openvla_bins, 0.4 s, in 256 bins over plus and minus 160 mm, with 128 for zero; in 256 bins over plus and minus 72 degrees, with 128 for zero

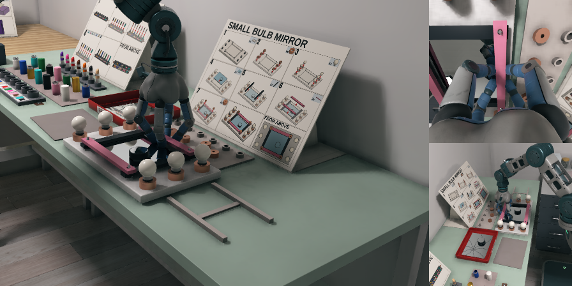R -118 -14 1224, -4 92 38, 99 8 -9, 28, tips 0 -23 156, 24 0 157, 0 25 156, -22 0 157. Camera 501, 4 -92 -38

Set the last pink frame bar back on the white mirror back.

128 128 128 128 128 128 49 128 115 133 148 128 137 127 146 136 110 128 136
